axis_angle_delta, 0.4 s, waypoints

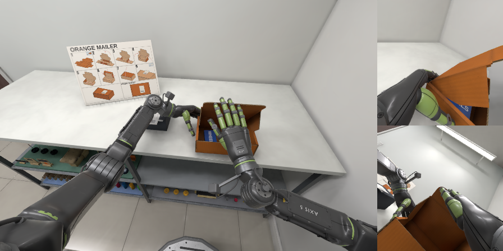R 472 -63 946, 87 19 -46, 40 28 87, 30, tips 55 104 75, 27 143 97, 4 155 99, -18 147 94, -40 123 85. L 571 12 858, -40 -70 -59, -86 50 0, 96, tips 15 13 122, 21 -108 123, 3 -108 125, -13 -108 121, -28 -105 101. Base. Head 7 46. Camera 100 9 1337, 69 8 -72, 12 -99 0

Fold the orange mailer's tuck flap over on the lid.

right position: 0.1 -0.1 -2.1; rotation: 0.09 -1.00 -0.03 3.4; gripper: 2.7; thumb: 0.0 0.0 0.0; index: -0.1 -0.1 0.1; middle: 0.0 -0.6 0.7; ring: 0.1 -0.9 1.1; little: 0.0 0.0 0.0
left position: 0.1 0.0 -0.1; rotation: -0.08 0.39 -0.92 0.1; thumb: 0.0 0.0 0.1; index: 0.1 0.3 0.1; middle: 0.0 0.0 0.0; ring: 0.0 0.0 0.0; little: 0.0 0.0 0.0
base: -0.1 0.0 0.0
